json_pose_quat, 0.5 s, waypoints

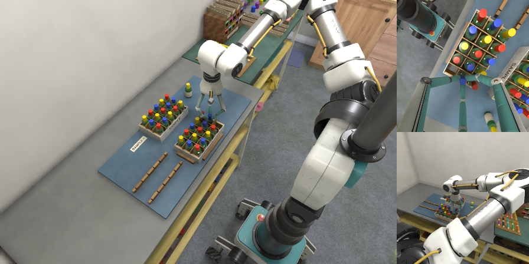R 473 -84 919, 0 0 -100, 100 9 0, 12, tips 0 -13 199, 11 6 199, -10 6 199. Base. Camera 106 448 1666, 38 -47 -80, -78 -62 0
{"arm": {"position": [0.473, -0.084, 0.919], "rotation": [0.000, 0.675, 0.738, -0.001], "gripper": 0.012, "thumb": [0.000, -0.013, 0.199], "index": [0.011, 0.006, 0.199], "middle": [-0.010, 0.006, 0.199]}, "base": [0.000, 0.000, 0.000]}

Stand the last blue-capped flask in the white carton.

{"arm": {"position": [0.472, -0.084, 0.912], "rotation": [-0.002, 0.675, 0.738, 0.001], "gripper": 0.000, "thumb": [0.000, -0.013, 0.198], "index": [0.010, 0.005, 0.198], "middle": [-0.009, 0.004, 0.198]}}
